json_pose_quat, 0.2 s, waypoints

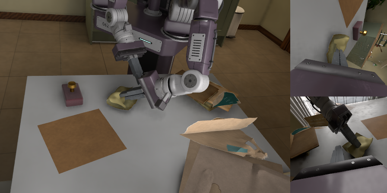R 362 199 47, 38 73 -57, 89 -46 0, 0. L 440 186 18, 7 -81 -58, 5 -58 81, 2. Camera 1051 521 559, -73 -31 -61, -49 86 16
{"right": {"position": [0.362, 0.199, 0.047], "rotation": [0.241, -0.758, -0.458, -0.397], "gripper": 0.000}, "left": {"position": [0.440, 0.186, 0.018], "rotation": [0.456, 0.889, 0.038, 0.018], "gripper": 0.002}}

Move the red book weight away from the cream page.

{"right": {"position": [0.359, 0.167, 0.074], "rotation": [0.233, -0.757, -0.483, -0.372], "gripper": 0.018}, "left": {"position": [0.439, 0.185, 0.016], "rotation": [0.453, 0.890, 0.039, 0.018], "gripper": 0.001}}
